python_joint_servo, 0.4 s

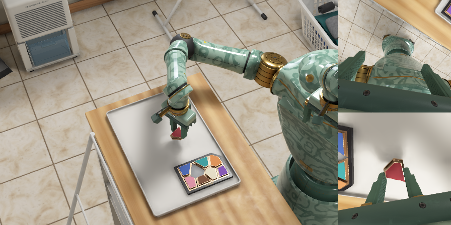R joints 125 58 -84 107 -126 135 -6, 509 -294 60, 0 -1 -100, 13 -99 1, 34. L joints 165 29 -81 96 -95 151 -158, 330 114 300, 0 0 -100, 0 -100 0, 110. Torso joints 152. Camera 1222 577 1530, -39 -50 -77, -76 65 -4
right.servo_j([2.175, 1.008, -1.472, 1.868, -2.205, 2.357, -0.112])
right.gripper.move(0.034)
left.servo_j([2.876, 0.498, -1.420, 1.668, -1.650, 2.629, -2.754])
left.gripper.move(0.110)
torso.move(0.152)

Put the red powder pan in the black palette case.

right.servo_j([2.142, 0.730, -1.471, 1.766, -2.145, 2.247, -0.312])
right.gripper.move(0.028)
left.servo_j([2.875, 0.497, -1.419, 1.668, -1.650, 2.628, -2.753])
